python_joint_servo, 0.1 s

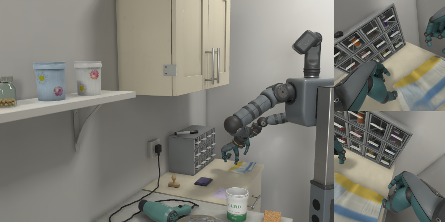R joints 59 6 -87 67 54 -37 31, 466 134 65, -12 18 -98, 76 66 2, 21, tips 15 22 125, 15 72 125, 6 44 74, -10 40 66, -22 39 59. L joints -16 64 -29 128 -1 -64 100, 337 274 62, 12 -14 -98, -83 -55 -3, 30, tips 15 -16 125, 15 -78 126, 6 -44 75, -10 -40 66, -22 -39 59. Torso joints 817. Camera -1285 1165 621, 94 -30 -15, -31 -95 -1
right.servo_j([1.021, 0.110, -1.527, 1.169, 0.936, -0.653, 0.536])
right.gripper.move(0.021)
right.move_thumb(0.015, 0.022, 0.125)
right.move_index(0.015, 0.072, 0.125)
right.move_middle(0.006, 0.044, 0.074)
right.move_ring(-0.010, 0.040, 0.066)
right.move_little(-0.022, 0.039, 0.059)
left.servo_j([-0.280, 1.117, -0.499, 2.226, -0.018, -1.123, 1.744])
left.gripper.move(0.030)
left.move_thumb(0.015, -0.016, 0.125)
left.move_index(0.015, -0.078, 0.126)
left.move_middle(0.006, -0.044, 0.075)
left.move_ring(-0.010, -0.040, 0.066)
left.move_little(-0.022, -0.039, 0.059)
torso.move(0.817)

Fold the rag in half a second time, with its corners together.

right.servo_j([1.028, 0.142, -1.511, 1.236, 0.901, -0.691, 0.599])
right.gripper.move(0.015)
right.move_thumb(0.016, 0.029, 0.123)
right.move_index(0.016, 0.066, 0.124)
right.move_middle(0.006, 0.044, 0.073)
right.move_ring(-0.010, 0.040, 0.065)
right.move_little(-0.021, 0.039, 0.059)
left.servo_j([-0.260, 1.151, -0.526, 2.221, -0.009, -1.030, 1.658])
left.gripper.move(0.039)
left.move_thumb(0.015, -0.010, 0.125)
left.move_index(0.015, -0.085, 0.126)
left.move_middle(0.006, -0.044, 0.074)
left.move_ring(-0.010, -0.040, 0.065)
left.move_little(-0.021, -0.039, 0.059)
